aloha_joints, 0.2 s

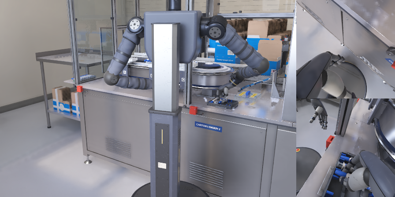R joints 24 48 -49 83 94 -65 -56, 398 -232 834, -34 6 -94, 30 95 -5, 2, tips 15 35 124, 16 59 126, 7 45 63, -10 43 56, -22 42 51. L joints -23 26 -36 112 4 -60 106, 239 81 765, -8 -69 -72, -51 -59 62, 96, tips 15 12 123, 21 -106 124, 4 -106 125, -13 -107 122, -28 -104 102. Torso joints 834. Base. Camera -1548 -453 1416, 90 34 -28, 35 -93 -2
[-0.409, 0.451, -0.632, 1.952, 0.062, -1.044, 1.850, 1.00, 0.015, 0.012, 0.123, 0.021, -0.106, 0.124, 0.004, -0.106, 0.125, -0.013, -0.107, 0.122, -0.028, -0.104, 0.102, 0.423, 0.830, -0.856, 1.443, 1.633, -1.135, -0.970, 0.02, 0.015, 0.035, 0.124, 0.016, 0.059, 0.126, 0.007, 0.045, 0.063, -0.010, 0.043, 0.056, -0.022, 0.042, 0.051, 0.834, 0.000, 0.000, 0.000]

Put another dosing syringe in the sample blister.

[-0.410, 0.451, -0.632, 1.953, 0.061, -1.044, 1.850, 1.00, 0.015, 0.012, 0.123, 0.021, -0.106, 0.124, 0.004, -0.106, 0.125, -0.013, -0.107, 0.122, -0.028, -0.104, 0.102, 0.423, 0.831, -0.855, 1.444, 1.633, -1.135, -0.970, 0.05, 0.015, 0.032, 0.124, 0.015, 0.062, 0.126, 0.007, 0.044, 0.064, -0.010, 0.042, 0.056, -0.021, 0.041, 0.051, 0.834, 0.000, 0.000, 0.000]
